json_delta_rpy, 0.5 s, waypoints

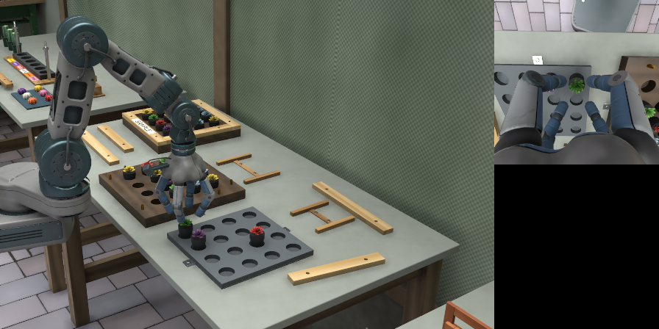R 441 -115 89, 0 0 -100, 50 87 0, 55, tips 0 -37 157, 37 0 157, 0 37 157, -37 0 158. Base. Camera 87 -1547 894, 31 85 -42, 94 -34 1

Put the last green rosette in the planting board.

{"arm": {"position": {"x": 0.5, "y": 0.5, "z": -38.3}, "rotation": {"roll": -0.1, "pitch": 0.0, "yaw": 0.0}, "grip": 0.27, "thumb": {"thumb_x": 0.0, "thumb_y": 7.5, "thumb_z": 0.0}, "index": {"index_x": -5.7, "index_y": 0.0, "index_z": 0.0}, "middle": {"middle_x": 0.0, "middle_y": -5.4, "middle_z": 0.0}, "ring": {"ring_x": 7.2, "ring_y": 0.0, "ring_z": 0.0}}}
